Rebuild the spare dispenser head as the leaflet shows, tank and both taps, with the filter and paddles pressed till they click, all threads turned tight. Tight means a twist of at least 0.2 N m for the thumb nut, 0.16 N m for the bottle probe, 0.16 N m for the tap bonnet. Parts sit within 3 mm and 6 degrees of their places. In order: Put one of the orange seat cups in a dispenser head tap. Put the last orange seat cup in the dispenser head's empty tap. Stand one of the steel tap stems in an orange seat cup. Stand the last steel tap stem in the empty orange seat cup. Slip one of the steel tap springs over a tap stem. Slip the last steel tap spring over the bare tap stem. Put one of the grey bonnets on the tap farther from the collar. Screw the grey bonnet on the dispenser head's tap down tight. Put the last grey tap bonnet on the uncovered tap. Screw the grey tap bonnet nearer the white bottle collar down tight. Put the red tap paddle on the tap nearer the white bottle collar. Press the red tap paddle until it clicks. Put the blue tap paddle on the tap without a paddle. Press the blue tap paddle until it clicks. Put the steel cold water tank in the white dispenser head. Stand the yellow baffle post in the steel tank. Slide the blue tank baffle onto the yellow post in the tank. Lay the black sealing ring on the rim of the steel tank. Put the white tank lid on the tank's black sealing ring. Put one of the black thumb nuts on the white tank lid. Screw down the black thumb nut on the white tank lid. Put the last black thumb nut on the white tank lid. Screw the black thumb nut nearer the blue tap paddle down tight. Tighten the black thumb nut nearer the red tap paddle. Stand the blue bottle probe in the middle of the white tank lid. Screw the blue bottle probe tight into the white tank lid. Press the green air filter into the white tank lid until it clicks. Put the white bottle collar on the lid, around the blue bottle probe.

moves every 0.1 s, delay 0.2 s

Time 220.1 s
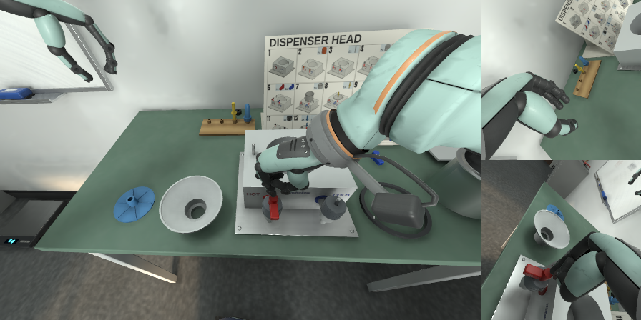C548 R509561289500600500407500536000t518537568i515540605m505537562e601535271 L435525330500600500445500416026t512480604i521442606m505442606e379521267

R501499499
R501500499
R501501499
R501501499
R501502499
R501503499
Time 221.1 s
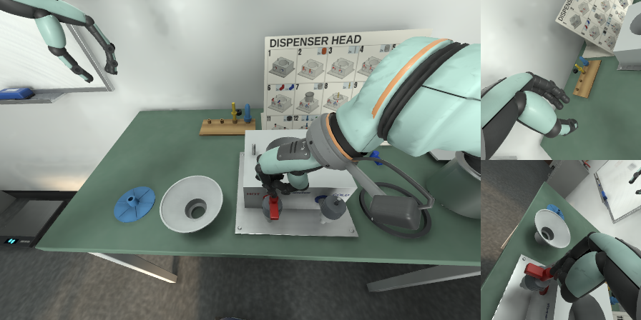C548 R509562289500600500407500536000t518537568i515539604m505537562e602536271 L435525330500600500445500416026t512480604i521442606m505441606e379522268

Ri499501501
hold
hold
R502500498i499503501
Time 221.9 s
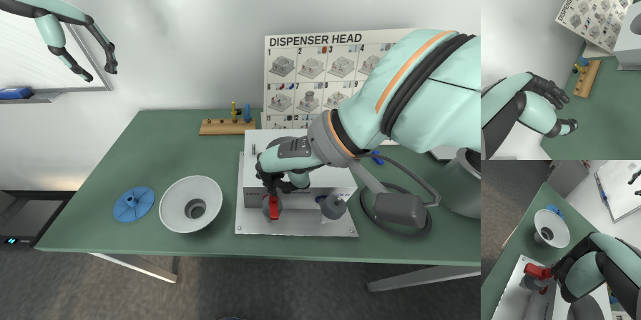C548 R509559289500600500407500536000t517537568i514541605m505537562e601533271 L435525330500600500445500416026t512480604i521442606m505441606e379521267

R500484499
R501492499
R501497499
hold
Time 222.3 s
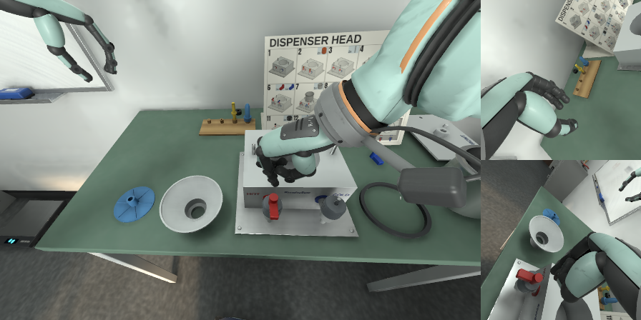C548 R509552289500600500407500536000t517537568i514540605m505537562e601529270 L435525330500600500445500416026t512480604i521442606m505442606e379521267

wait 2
Rt500500506i499507502
Rt499493525i498523504
Rt496472536i498539502
Rt496457529i500541497
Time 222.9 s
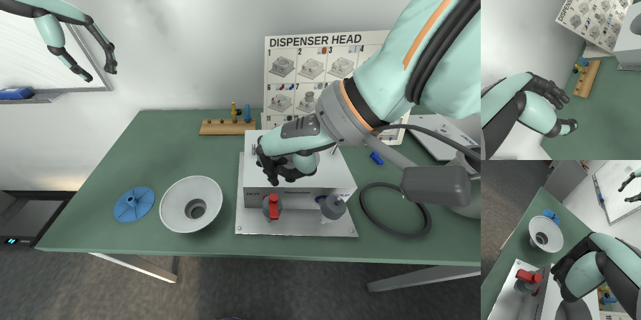C548 R509552289500600500407500536000t517537575i513548607m505537562e601529270 L435525330500600500445500416026t512480604i521442606m505441606e379521267

Rt497460514
Rt499474501
Rt499488498
Ri500502500
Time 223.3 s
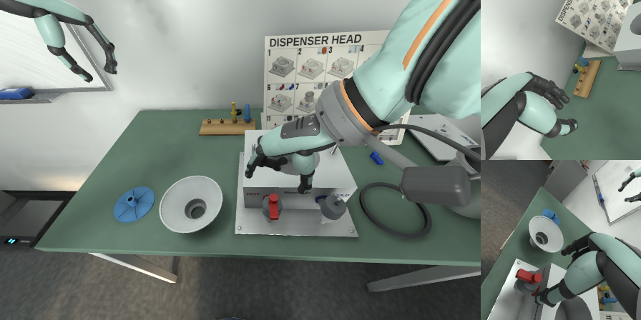C548 R509552289500600500407500536055t513494605i513587604m505537562e601529270 L435525330500600500445500416026t512480604i521442606m505441606e379521267

hold
hold
R510499505t500506501i499489502
R522499512t500511501i499483501
R533499518t500512501i500485501
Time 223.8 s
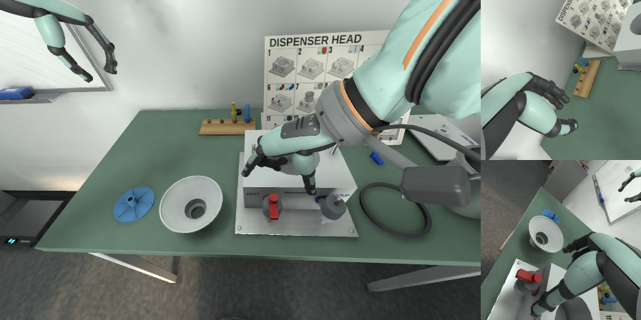C548 R510552289500600500407500536061t513490603i513589604m505537562e602530270 L435525330500600500445500416026t512480604i521442606m505441606e379521267

R540500522500499500500t500512500i500489500
R545501524t500511500i500489500
R547502526t500512500i500488500
R547503527t500512500i500495500
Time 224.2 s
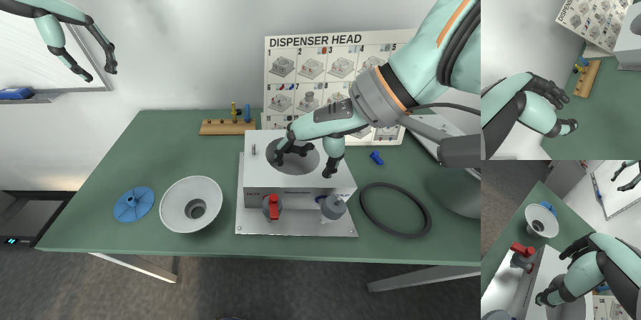C548 R525553298500600500406500535038t513504605i513571605m505537562e611534262 L435525330500600500445500416026t512480604i521442606m505441606e379521267

R547504527500500499500t500510500i500495500
R547505526t500501500i500495500
R546506526500499499500t500499500i500498500
R546508527t500499500i500499500
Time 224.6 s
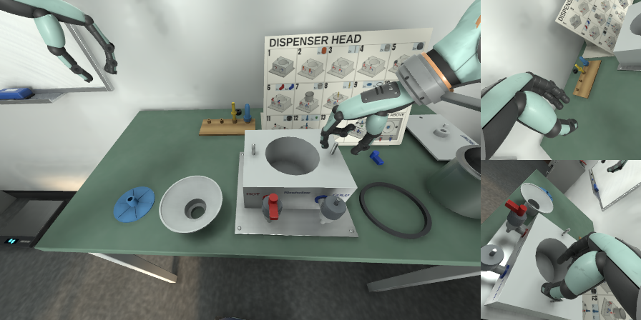C548 R546555311500600499406500534020t513517605i513562605m505537562e616538256 L435525330500600500445500416026t512480604i521442606m505441606e379521267

R546510527t500506499i500496499
R545512526501500499500t500502500i500500499
R544515525t500503500i500498500
R543520525i500502500
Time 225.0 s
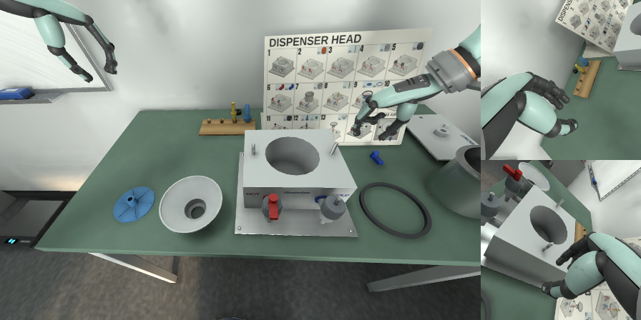C548 R566559323500600499406500534018t513517604i513558605m505537562e617541256 L435525330500600500445500416026t512480604i521442606m505442606e379521267

R540525523501499499500
R533529519
R525532514
R514529508
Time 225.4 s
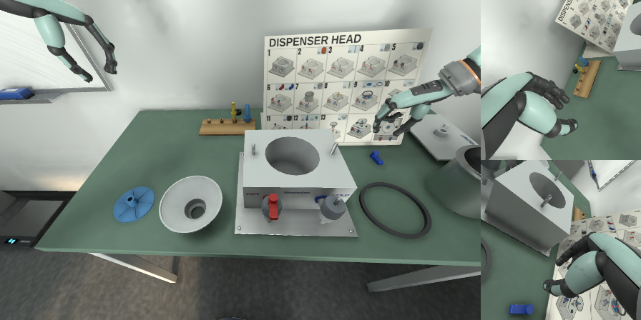C548 R584569334499600500405500532017t513519605i513559605m505537562e614546260 L435525330500600500445500416026t512480604i521442606m505441606e379521267

R506522503
R501511500
R500503499
R499499499
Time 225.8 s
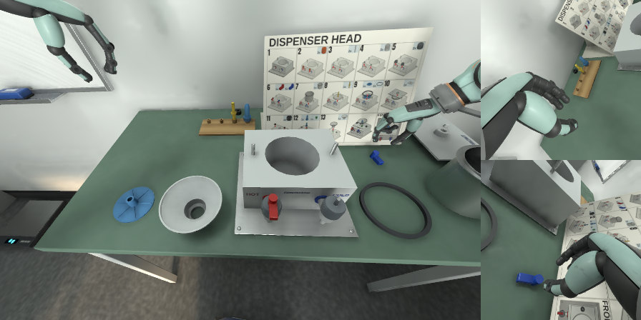C548 R590581337500600500405500533017t513519605i513560605m505537562e612551261 L435525329500600500445500416026t512480604i521442606m505441606e379521267

hold
hold
hold
R499498499
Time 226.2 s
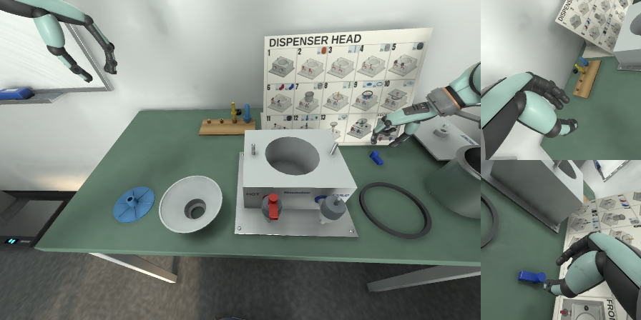C548 R590582337500600500405500533017t513519605i513560605m505537562e612551261 L435525329500600500445500416026t512480604i521442606m505441606e379521267

hold
R499499499
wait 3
R500509498500497500500
R500519497500494500500
R500520498
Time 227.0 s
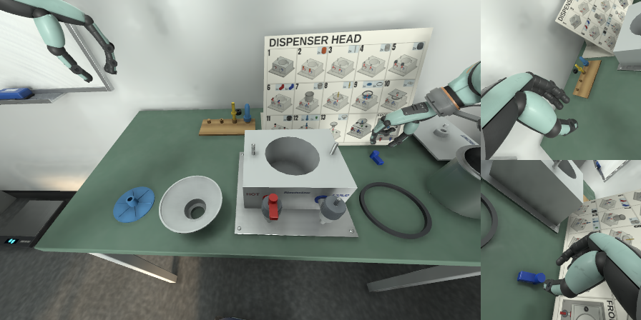C548 R590583337500600500405500531017t513519605i513560605m505537562e612552261 L435525330500600500445500416026t512480604i521442606m505441606e379521267

R500515499500499500500
R500508498
hold
hold
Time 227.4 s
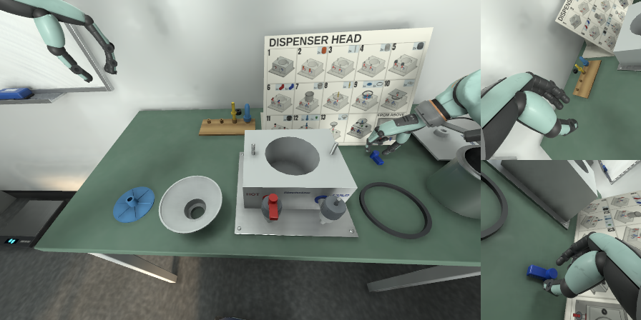C548 R590591337500600500404500527017t513519605i513560605m505537562e611556261 L435525329500600500445500416026t512480604i521442606m505441606e379521267

Rt500503500i500499501
R499499499t500505500i500497501
Rt500505500i500496500
Rt500505500i500494500
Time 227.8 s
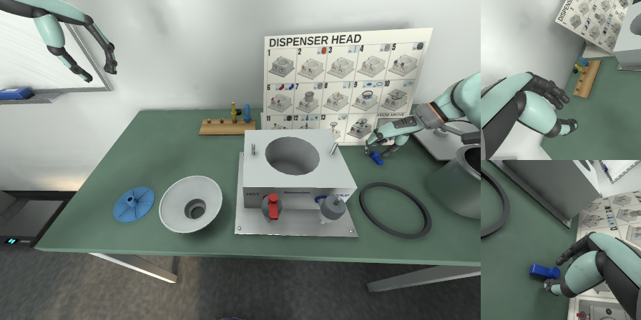C548 R590591337500600500404500527015t513521605i513559606m505537562e611556261 L435525329500600500445500416026t512480604i521442606m505441606e379521267

Rt500504500i500494500
Rt500504500i500495500
Rt500504500i501494500
hold
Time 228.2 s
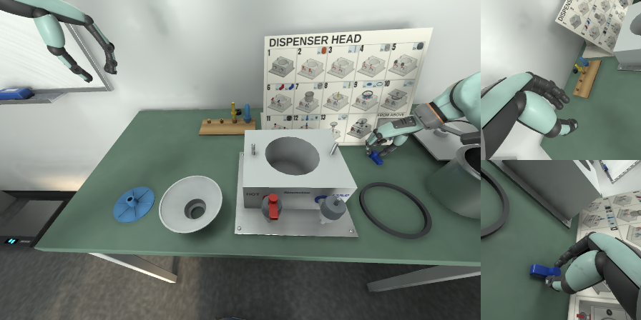C548 R590591337500600500404500527006t513526605i513553606m505537562e611556261 L435525329500600500445500416026t512480604i521442606m505441606e379521267

Rt500504498i501495498
Rt500508497i501491496m500500497
Rt501511496i501489496
hold
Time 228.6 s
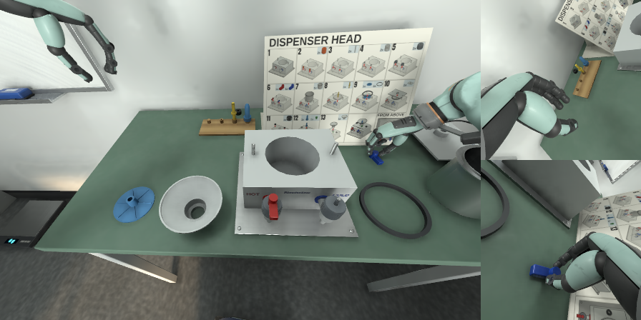C548 R590591337500600500404500527005t513527604i514551605m505537562e611556261 L435525329500600500445500416026t512480604i521442606m505442606e379521267

Rt501511497m500500497
hold
Rm500500497
hold
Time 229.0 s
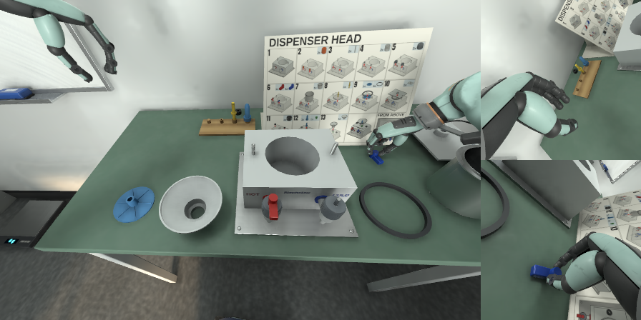C548 R590591337500600500404500527004t513527604i513550605m505537558e611556261 L435525329500600500445500416026t512480604i521442606m505441606e379521267

hold
R500487499m500500498
R498475498
R492465495500501500500
R485459491500503500500m500500498
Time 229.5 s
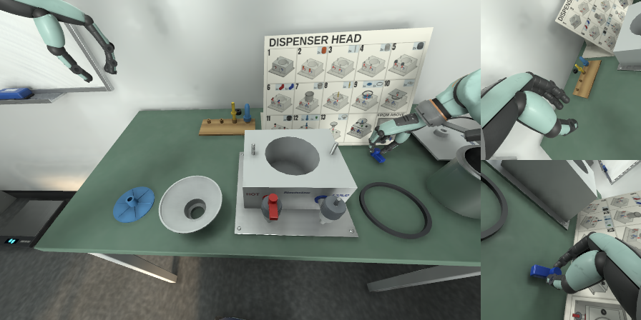C548 R589584337500600500404500528004t513527604i513550605m505537555e612553261 L435525329500600500445500416026t512480604i521442606m505441606e379521267

R474461485500504500500i502489496
R465466481500504501500t502512496
R462475480500504501500
R463484481499504501500
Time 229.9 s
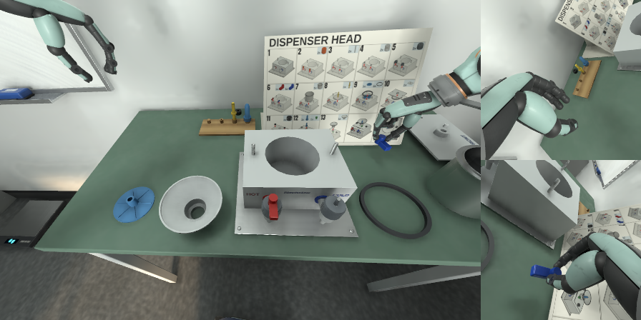C548 R579570331501600500405501533004t513527604i513550605m505537553e615547258 L435525329500600500445500416026t512480604i521442606m505441606e379521267

R470491484499503501500
R479495489500502501500
R489497494500501501500
R497498497
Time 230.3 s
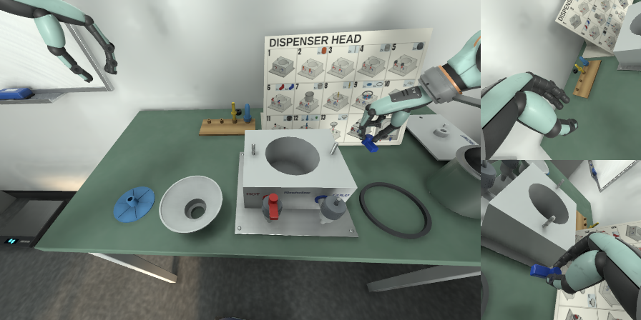C548 R566565325501600500407501537004t513528604i513550605m505537553e617545256 L435525330500600500445500416026t512480604i521442606m505441606e379521267

hold
hold
B499500500
B491500500
B476500500
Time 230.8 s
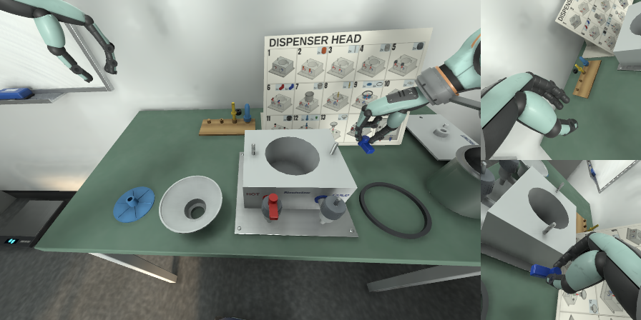C548 R565565324500600500407500537004t513528604i513550605m505537553e617545256 L435525330500600500445500416026t512480604i521442606m505441606e379521267

B461500500
B454500500
B455500500
B464500500
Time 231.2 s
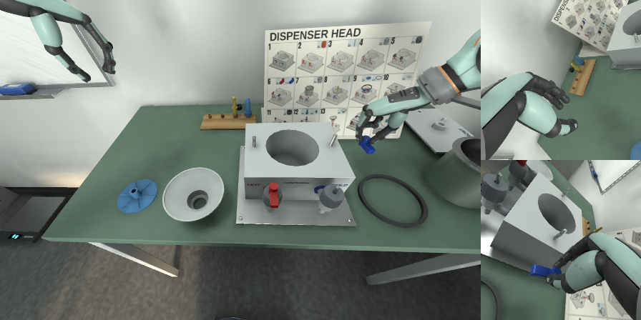C548 R565565324500600500407500537004t513528604i513550605m505537553e617544255 L435524328500600500445500416026t512480604i521442606m505441606e378521266

B479500500
hold
hold
hold
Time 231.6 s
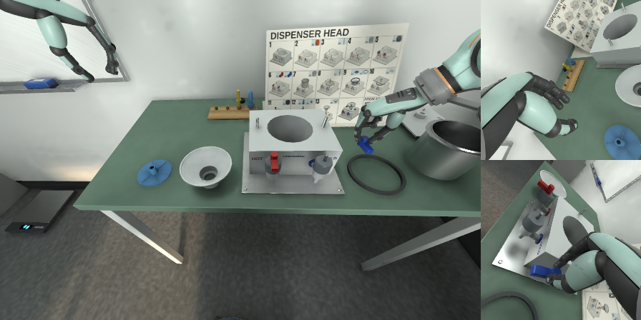C548 R565565326500600500407500537004t513528604i513550605m505537553e617546259 L436525331500600501445500416026t512480604i521442606m505442606e380522270

hold
hold
hold
hold
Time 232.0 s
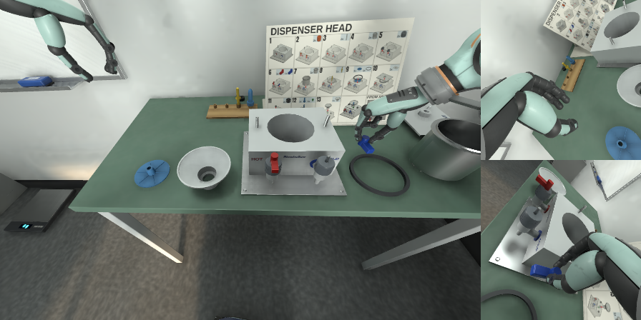C548 R565565324500600500407500537004t513528604i513550605m505537553e617545256 L435525329500600500445500416026t512480604i521442606m505442606e379521267

hold
hold
hold
R491494493500501500500
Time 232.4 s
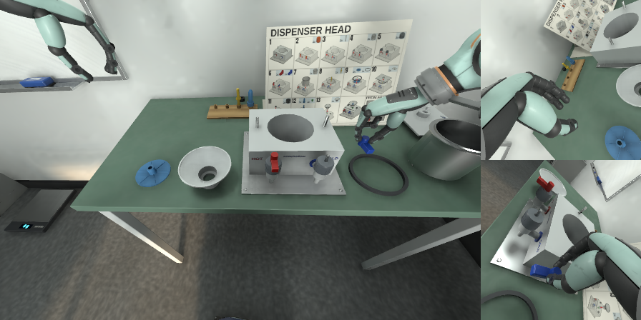C548 R565566325500600500407500537004t513528604i513550605m505537553e617545256 L435525330500600500445500416026t512480604i521442606m505441606e379521267

R481490489500502500500
R471485485500503500500
R464482481500504500500
R462483480500504500500
